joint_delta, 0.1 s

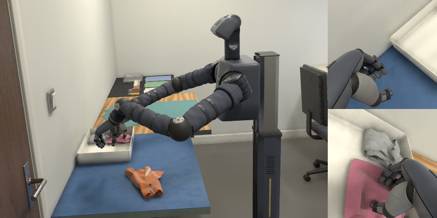R joints 64 43 -81 85 35 -66 75, 645 -273 21, 2 0 -100, 93 -38 2, 39, tips 17 19 124, 21 72 125, 4 74 125, -12 69 122, -28 71 109. L joints 66 39 -64 90 59 -64 36, 639 145 140, -4 -17 -98, -97 24 0, 28, tips 15 -25 124, 21 -69 125, 4 -69 125, -12 -69 122, -28 -71 109. Torso joints 682. Base. Camera 349 1844 748, 2 -97 -26, -100 0 -6

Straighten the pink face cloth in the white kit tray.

R497501498496497503498499t498500500i500500500m500500500r500500500l500499500 L501498500498500500499499t500501500i500500500m500499500r500500500l500500500 B500500500
